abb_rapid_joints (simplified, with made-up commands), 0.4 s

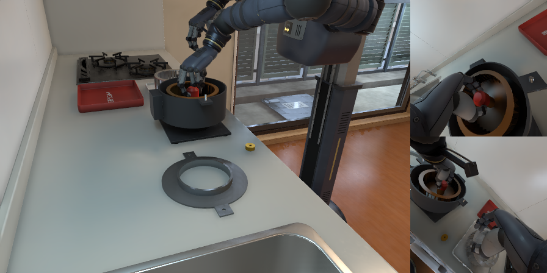R joints 119 50 -109 139 -112 70 -97, 417 -124 205, 0 0 -100, 98 22 0, 33, tips 15 23 124, 24 70 125, 7 71 126, -10 40 66, -22 39 60. L joints 103 31 -110 116 58 -82 107, 518 100 124, 0 -1 -100, -96 -28 1, 30, tips 15 -24 124, 24 -69 125, 6 -69 125, -10 -43 56, -22 -42 51. Torso joints 694. Base. Camera 785 979 454, -29 -83 -47, -95 32 2
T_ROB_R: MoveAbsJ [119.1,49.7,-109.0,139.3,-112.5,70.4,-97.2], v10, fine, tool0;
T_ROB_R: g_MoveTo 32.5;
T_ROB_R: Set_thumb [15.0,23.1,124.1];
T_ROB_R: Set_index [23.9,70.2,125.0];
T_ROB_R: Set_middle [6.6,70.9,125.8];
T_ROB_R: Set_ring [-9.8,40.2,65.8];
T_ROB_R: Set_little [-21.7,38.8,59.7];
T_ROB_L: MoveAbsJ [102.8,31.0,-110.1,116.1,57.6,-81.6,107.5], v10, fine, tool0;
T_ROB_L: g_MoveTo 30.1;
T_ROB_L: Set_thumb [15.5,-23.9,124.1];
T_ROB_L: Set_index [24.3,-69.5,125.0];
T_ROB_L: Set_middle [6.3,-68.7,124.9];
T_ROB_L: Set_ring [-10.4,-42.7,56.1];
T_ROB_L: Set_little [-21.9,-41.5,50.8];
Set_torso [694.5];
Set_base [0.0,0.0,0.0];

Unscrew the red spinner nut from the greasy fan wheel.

T_ROB_R: MoveAbsJ [119.0,49.8,-109.1,139.3,-112.7,70.3,-97.2], v10, fine, tool0;
T_ROB_R: g_MoveTo 32.8;
T_ROB_R: Set_thumb [15.2,22.8,124.1];
T_ROB_R: Set_middle [6.6,70.5,125.7];
T_ROB_R: Set_ring [-9.8,40.2,65.2];
T_ROB_R: Set_little [-21.0,39.5,58.8];
T_ROB_L: MoveAbsJ [103.1,14.8,-111.4,97.0,81.3,-102.2,147.2], v200, fine, tool0;
T_ROB_L: g_MoveTo 15.1;
T_ROB_L: Set_thumb [19.6,-47.2,117.7];
T_ROB_L: Set_index [22.8,-57.8,121.9];
T_ROB_L: Set_middle [6.3,-57.4,120.8];
T_ROB_L: Set_ring [-10.6,-43.0,56.0];
T_ROB_L: Set_little [-21.2,-40.7,51.5];
Set_torso [695.5];
Set_base [-0.1,0.0,0.0];
